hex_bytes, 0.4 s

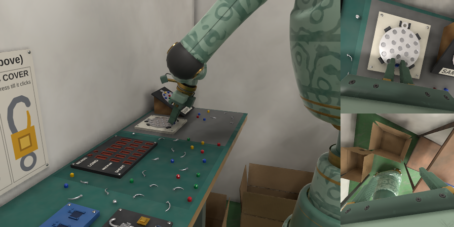R 646 239 1240, 0 100 0, 97 0 22, 110. L 6 362 1026, -35 92 15, 39 0 92, 14. Base. Camera 392, 0 31 95, 100 1 0

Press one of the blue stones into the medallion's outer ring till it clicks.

800800800800800800000827893713800800800E01800800800
